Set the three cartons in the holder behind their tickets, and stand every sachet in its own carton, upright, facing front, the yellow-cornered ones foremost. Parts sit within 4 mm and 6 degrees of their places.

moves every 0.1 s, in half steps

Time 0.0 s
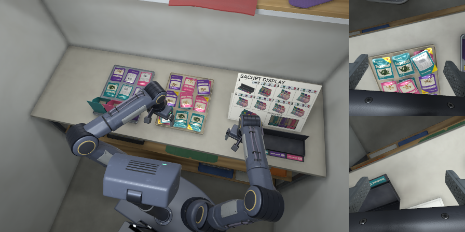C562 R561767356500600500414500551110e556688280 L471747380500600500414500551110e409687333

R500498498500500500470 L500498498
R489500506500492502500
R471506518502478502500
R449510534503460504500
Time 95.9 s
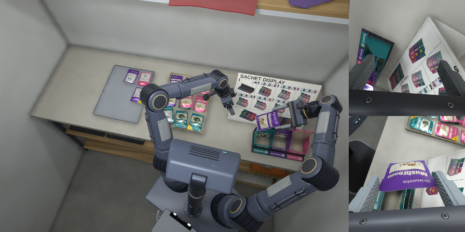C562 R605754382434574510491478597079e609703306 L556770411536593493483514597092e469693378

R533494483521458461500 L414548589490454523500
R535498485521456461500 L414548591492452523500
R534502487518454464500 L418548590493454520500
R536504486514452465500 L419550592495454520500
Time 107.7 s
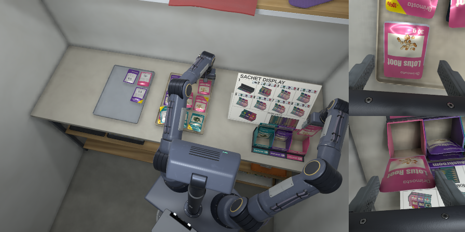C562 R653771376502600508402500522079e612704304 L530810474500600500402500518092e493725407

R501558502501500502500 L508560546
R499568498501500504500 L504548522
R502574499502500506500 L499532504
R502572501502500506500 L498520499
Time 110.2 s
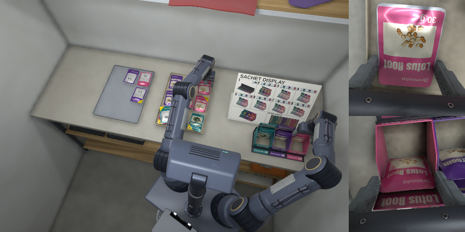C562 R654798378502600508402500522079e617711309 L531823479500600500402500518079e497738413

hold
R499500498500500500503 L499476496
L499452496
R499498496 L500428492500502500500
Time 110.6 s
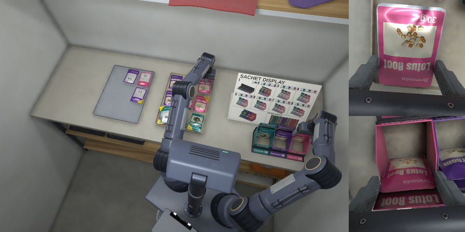C562 R654798378502600508402500522079e617711309 L531817478500600500402500518079e497736412

R499494496 L504416482499506498500
R499478498 L513408462499516496500
R499462498 L522414441498526494500
R498444499e497492490 L529420422499534490500
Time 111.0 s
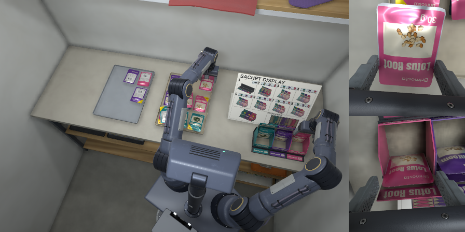C562 R654793377502600507402500522082e617710308 L535798469504600500405504532079e494722406

R495430497501502502507 L535432412499540488500
R482416494498512509500 L542444408499542488500
R462406496499526519500 L547450405500544485500
R440422493495540530500 L547456405500546485500
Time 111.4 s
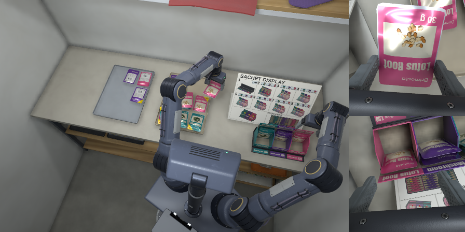C562 R648775377493600507407491534089e614706305 L544787450513599498421512560079e487708396

R426442493494552539500 L551458402502548483500
R418460497488558542500 L555462401504548482500
R419470500486556543500 L555466403506546482500e477478475
R419478505485556545500 L560468404508546481500
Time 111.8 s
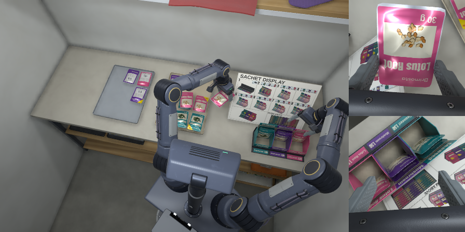C562 R631767377466594507435471570089e612705304 L556779429524597495448517584079e482700388

R422480508481556546500 L561468403509548479500
R422480510477554547500 L563470403511548479500
R425482513475550546500 L562474407513544478500
R428482517473546546500 L565474409512544476500
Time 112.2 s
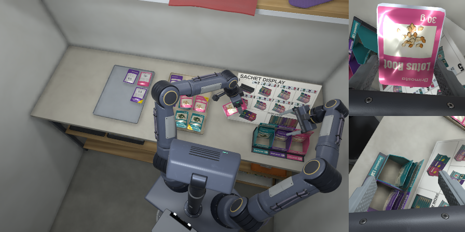C562 R615763379440579511478470593089e613705305 L570773409537593493483515597079e479697384

R428480519469546547500 L567474408514544476500
R433478520468542545500 L561478418515540479500
R437478521470536545500 L555480426516536481500
R449482519475528538500 L544484441512528484500
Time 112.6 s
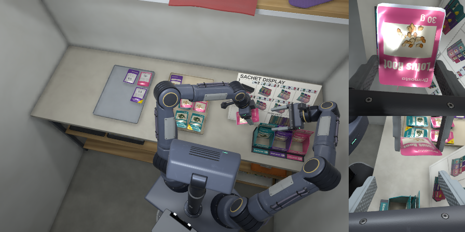C562 R601759384420559515513491599089e613706306 L583769392548587490513504599079e481696382

R464488514480520526500 L533488458509520487500
R479492508489510515500 L517492477
L504496491
R499498498500500500500 L498498499499500498500
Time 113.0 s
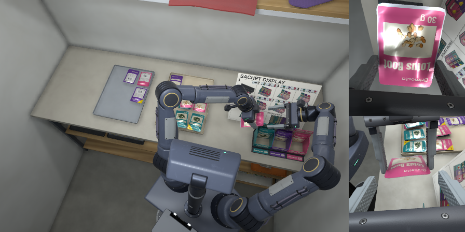C562 R598758386416552517520500598089e614707307 L587768388551585490520500598079e482696382

hold
hold
R482510501
R466520505
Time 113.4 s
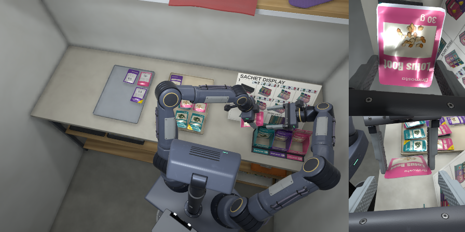C562 R596759386416552517520500598089e613707307 L587768388552585489520500598079e482696382

R462522504
R468518502
R476512502
R484506502499500498488
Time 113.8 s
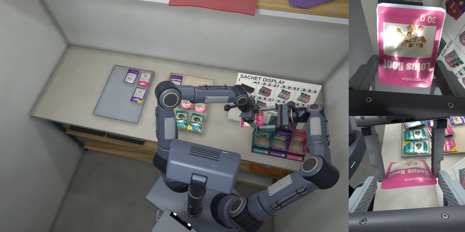C562 R590763387416552517520500598089e612706308 L587768388552585489520500598079e482696382

R492502500
hold
hold
hold
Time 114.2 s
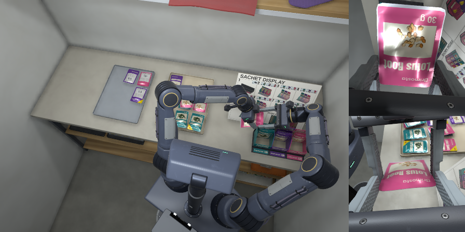C562 R590763387417553517520500598080e612706308 L587768388551585489520500598079e482696382

hold
L498500501500500500513
hold
hold
hold
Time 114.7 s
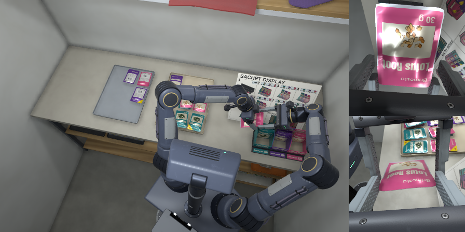C562 R589763387417553517520500598080e612706308 L587768388551585489520500598092e482696382

R501498498 L496494499
R514490496 L484474502
R527480493502498499500 L465456509501498502500
R540472487505496495500 L439462528496488507500
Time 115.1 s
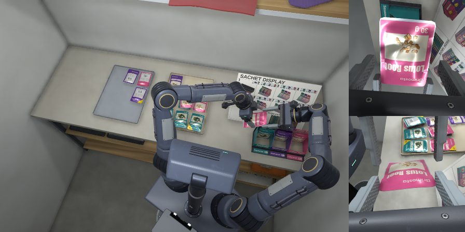C562 R594761386417553516519499598080e612706308 L582762389551586490519501598092e478694380

R548470485509492487500 L416482551487478514500
R551472482514484476500 L402508567484470517500
R553478482520476468500 L399524574482466519500
R551482482522472465500 L402532575483464521500
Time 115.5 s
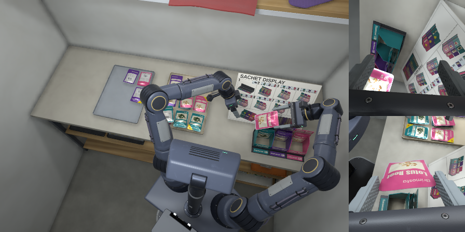C562 R605755383426566513504485599080e612705306 L561764404542590490495514599092e469693376

R551486482522470465500 L406536576485462522500
R549490483522468465500 L406540576487462522500
R551492481520466466500 L404542577489462521500
R551496482518462466500 L405542579491460519500
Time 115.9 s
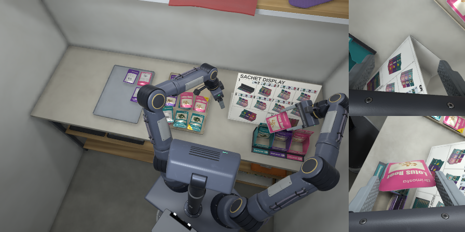C562 R617753379443581509475472593080e611704306 L541773421530595491465520591092e467694377

R551498482516462467500 L407542580492460519500
R550504485515460469500 L409544580492460519500
R552506484515458469500 L409544578495458520500e499522535
R552510486513458470500 L409544580496458518500
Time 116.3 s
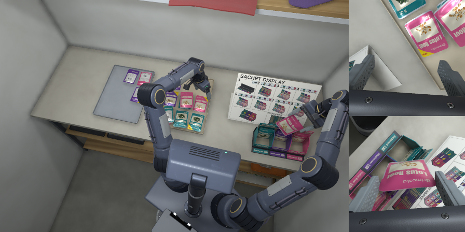C562 R628755377461592504442472577080e611704307 L522782438520598493436518575092e466697383

R552512484511458470500 L409544580496460518500
R554518486507456471500 L411546579498460517500
R557520487505456472500 L415544578500458515500
R555524488504458474500 L415544578502458514500
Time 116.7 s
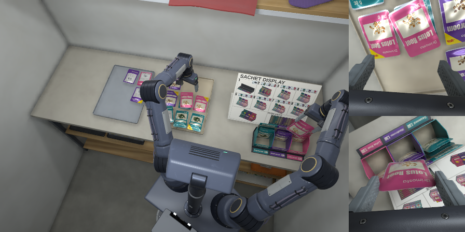C562 R640759374480598499416484552080e611705307 L503792456510599496415511551092e466703391

R553528488504458474500 L411546579502458514500
R547528490503462479500 L420542575503462512500
R541524491500468484500 L427540569505464511500
R531520494498474486500 L440532555504472509500
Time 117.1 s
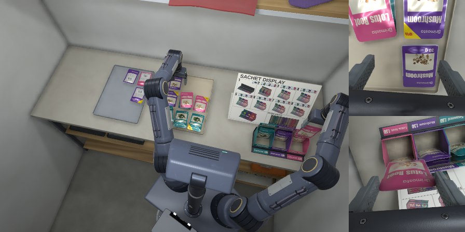C562 R650765373495600497404496528080e612705307 L486802472502600499403502526092e468713400

R523516494499480490500 L453524541503478505500
R513508495500490494500 L475512523
L491502506502496501500
hold
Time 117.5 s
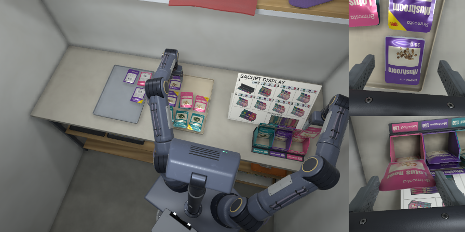C562 R652766372499600497402500521080e612705307 L481804476500600500402500518092e468718404

R499498498
L501498498
hold
L501498498
L503498497
hold
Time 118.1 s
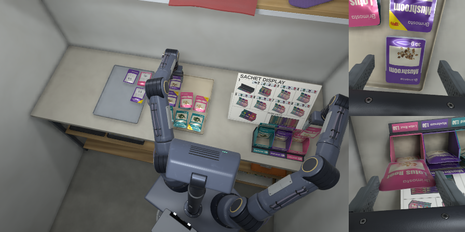C562 R652766372499600497402500521080e612705307 L482804476500600500402500519092e468717404

hold
hold
R500514500502500499500 L504522499500498500494
R501532504 L508546500
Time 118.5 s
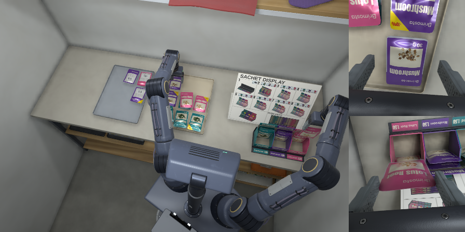C562 R652769373499600497402500521080e612706307 L483808476500600500402500518092e468718404

R501550504502500501500 L508560500
R502560499 L504554501
R501570498501500504500 L501544498
R501572502502500506500 L499530498
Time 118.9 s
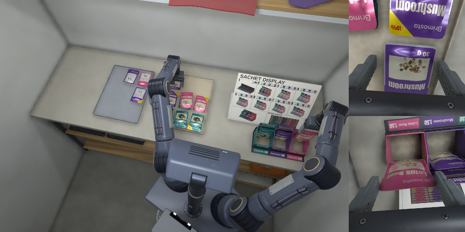C562 R653782374497600498402498521080e615708308 L484819476500600500402500518086e469723408

R502570501502500506500 L499520498
R502562501501500504500 L499510498
R500546500 L498504499
R499534498e513518503 L495502497
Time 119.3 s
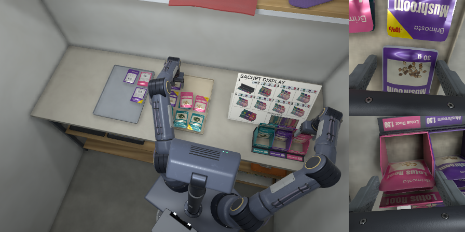C562 R653795374495600498402495521080e618713310 L483821477500600500402500518086e470725409

R499522498501500498500 L498500499
R498516499500500494500 L499502498
R498512501498498492500 L499506498
R498508501498500494500 L499506498
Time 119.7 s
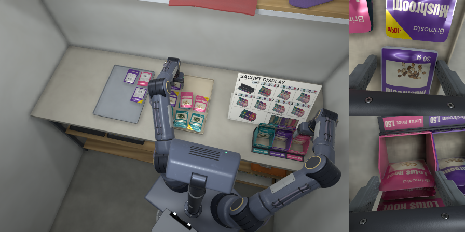C562 R653798375499600498402499521080e619714310 L483822477500600500402500518086e469726409

R498504499 L499504498
hold
hold
L499498498500500500488
hold
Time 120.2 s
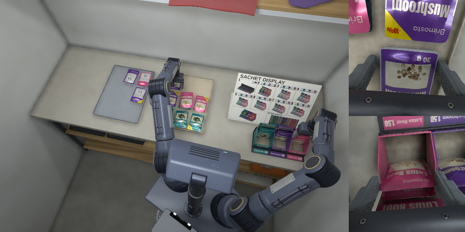C562 R653798375500600498402500521079e618713310 L483823477500600500402500518086e470726409

hold
hold
hold
hold
R499500498500500500503 L499474496
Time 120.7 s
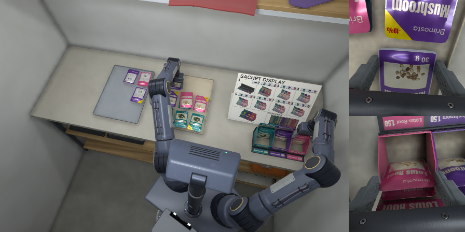C562 R653798375500600498402500521079e618713310 L483823477500600500402500518080e470726409

L501448496
L508422492499504498500
R499494496 L518406483499510496500
R499478496 L539406461500522492500
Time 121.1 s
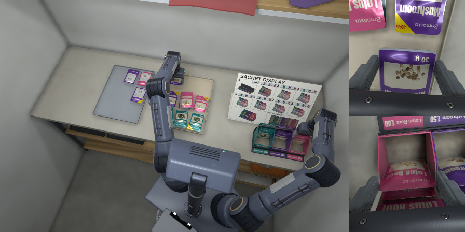C562 R653798375499600498402500521082e618713310 L486806474502600500403502523080e469718404

R499458496 L562420438501536487500
R498438499 L578438426500544485500
R489426497499506504507 L583452420500548484500
R456426499496526518500 L585460416501550481500
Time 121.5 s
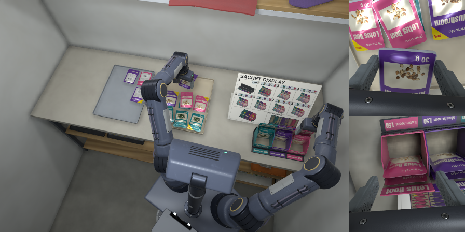C562 R651784374497600498403497526082e616710308 L503793458513599498417512554080e467706394

R421432500495546530500 L587466413503550481500e482470463
R400446504491556537500 L587470413505550480500
R393456511488562540500 L587472413507550480500
R391464518484564543500 L589472413509550481500
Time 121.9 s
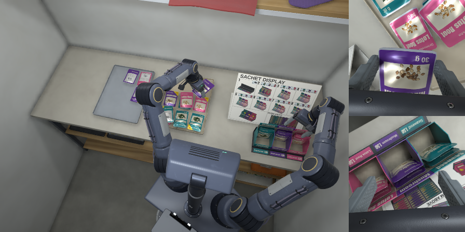C562 R630773376469595498427477564089e613707308 L522787440526596496445519581080e463700385

R390464523483566544500 L590472410511550480500
R394464528479564545500 L588472411511550479500
R393464534475562548500 L586472411513550478500
R395466540471558549500 L586472411515548478500
